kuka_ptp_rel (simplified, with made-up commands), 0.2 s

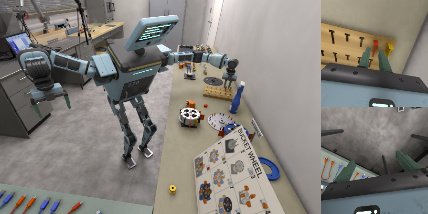R joints 75 125 -37 110 117 -93 -3, 274 -577 240, 0 0 -100, 0 100 0, 110. L joints 112 79 -81 63 88 -89 -74, 456 685 56, 1 0 -100, 85 53 1, 24. Torso joints 355. Base. Camera 1066 -606 708, -62 54 -57, 64 77 3

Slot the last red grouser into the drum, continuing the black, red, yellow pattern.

L: PTP_REL {A1 -1.11, A2 -0.13, A3 -0.20, A4 -0.14, A5 0.37, A6 1.25, A7 -0.02}
